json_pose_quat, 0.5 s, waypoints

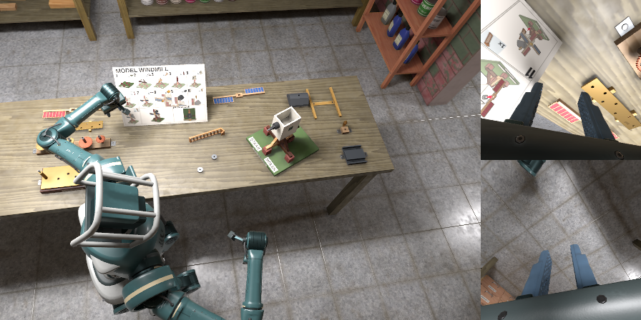R 404 -236 168, -1 0 -100, 65 76 -1, 28. L 151 660 113, -9 28 -96, -97 -25 1, 50. Base. Camera 159 -419 1472, 27 38 -88, 88 -46 7
{"right": {"position": [0.404, -0.236, 0.168], "rotation": [0.002, -0.345, -0.939, 0.002], "gripper": 0.028}, "left": {"position": [0.151, 0.660, 0.113], "rotation": [0.084, -0.781, 0.607, 0.120], "gripper": 0.050}, "base": [0.000, 0.000, 0.000]}

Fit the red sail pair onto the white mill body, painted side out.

{"left": {"position": [0.037, 0.784, 0.093], "rotation": [0.068, -0.923, 0.349, 0.149]}}
